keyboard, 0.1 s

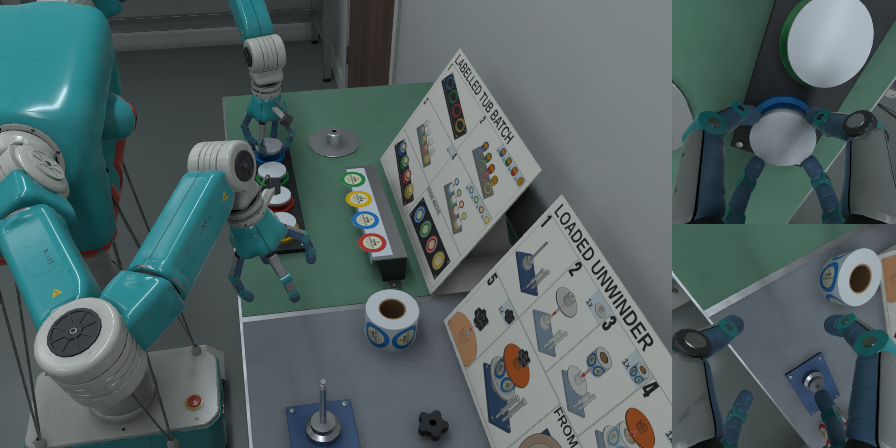R -75 726 713, 31 95 -1, 45 -15 -88, 93, tips 0 -53 123, 53 0 123, 0 53 123, -53 0 123. L -135 833 1225, -1 100 0, -23 0 -97, 57, tips 0 34 123, 36 0 123, 0 -36 123, -35 0 123. Base. Camera 883, 1 66 75, 100 -2 0

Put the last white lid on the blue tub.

L> x1 thumb 0 1 0 index 1 0 0 middle 0 -2 0 ring -1 0 0
